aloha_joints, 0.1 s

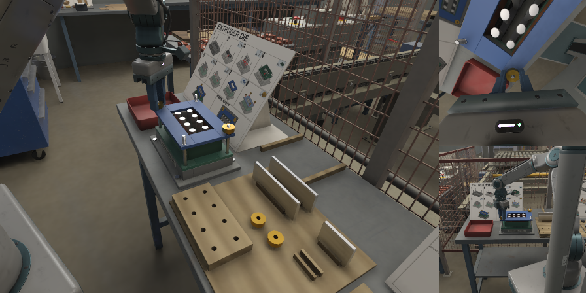R joints 28 38 61 103 -37 63 -63, 532 128 116, 0 -1 -100, -94 -34 0, 27. Torso joints 504. Base. Camera 143 -403 427, 64 51 -57, 65 -76 3
[0.496, 0.655, 1.067, 1.801, -0.652, 1.091, -1.108, 0.25, 0.504, 0.000, 0.000, 0.000]

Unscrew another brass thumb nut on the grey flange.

[0.549, 0.728, 1.176, 1.795, -0.735, 1.148, -1.567, 0.16, 0.504, 0.000, 0.000, 0.000]
